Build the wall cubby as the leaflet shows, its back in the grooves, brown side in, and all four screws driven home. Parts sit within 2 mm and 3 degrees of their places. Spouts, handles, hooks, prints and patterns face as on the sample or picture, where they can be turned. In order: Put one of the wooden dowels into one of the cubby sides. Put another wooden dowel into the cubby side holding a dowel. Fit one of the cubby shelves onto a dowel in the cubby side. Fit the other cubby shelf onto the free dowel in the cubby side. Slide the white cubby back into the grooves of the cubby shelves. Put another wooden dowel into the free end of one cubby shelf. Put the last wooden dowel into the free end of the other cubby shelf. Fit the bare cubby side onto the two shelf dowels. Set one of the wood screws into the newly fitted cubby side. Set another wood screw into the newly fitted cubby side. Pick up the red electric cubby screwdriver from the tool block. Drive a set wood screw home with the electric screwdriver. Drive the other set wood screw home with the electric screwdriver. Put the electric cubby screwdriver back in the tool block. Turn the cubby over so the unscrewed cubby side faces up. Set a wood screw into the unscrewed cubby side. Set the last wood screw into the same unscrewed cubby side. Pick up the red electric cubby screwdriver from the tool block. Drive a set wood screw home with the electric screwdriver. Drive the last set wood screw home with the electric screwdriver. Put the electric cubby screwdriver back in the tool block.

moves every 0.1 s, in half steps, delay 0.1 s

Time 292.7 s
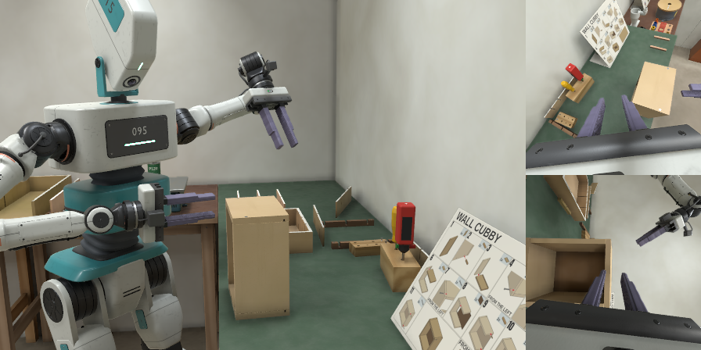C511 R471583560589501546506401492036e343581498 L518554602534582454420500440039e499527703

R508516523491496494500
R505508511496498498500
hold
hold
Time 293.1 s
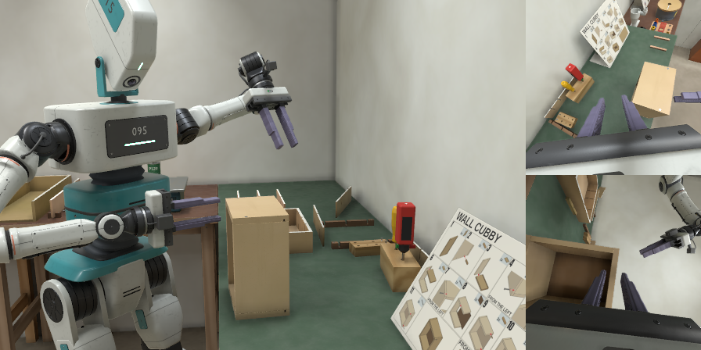C511 R473587566587500548500400500036e347586499 L518554602534582454420500440039e499527703

hold
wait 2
R501500497
hold
hold
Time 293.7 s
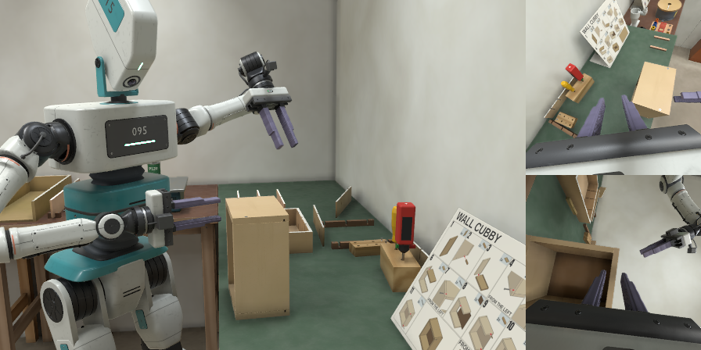C511 R473587565587500548500400500036e347586499 L518554602534582454420500440039e499527703

hold
R511500507
R525500513
R537500521 L500500500
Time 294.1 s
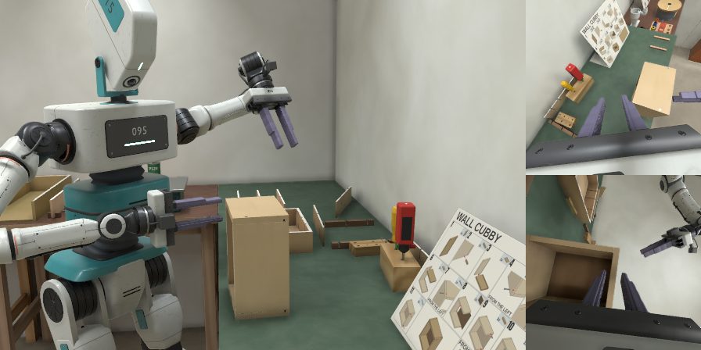C511 R475587566587500548500400500036e348586499 L518554602534582454420500440039e499527703

R545500526
R553500528
R557500530
R555500531
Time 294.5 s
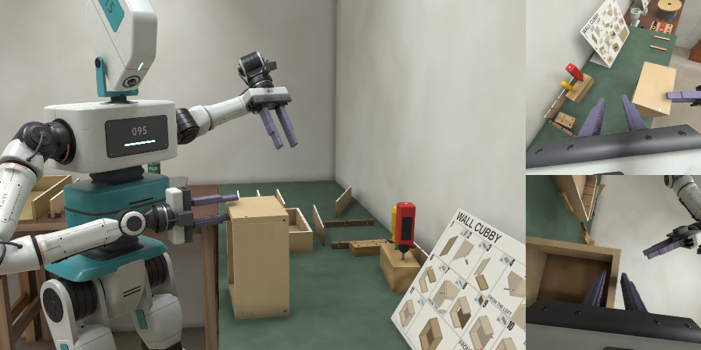C511 R484587571587500549500400500036e359594504 L518554602534582454420500440039e499527703

R550498527499500498464
R540500522
R528502515
R517500508
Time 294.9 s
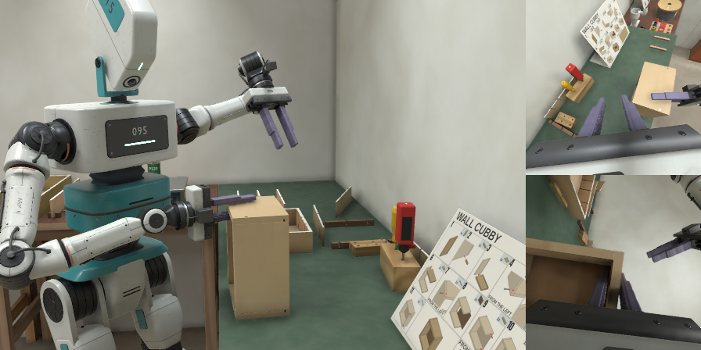C511 R496587578587499549499400500015e371600509 L518554602534582454420500440039e499527703

hold
hold
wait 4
R504494495503500501500
R504486488506500501500
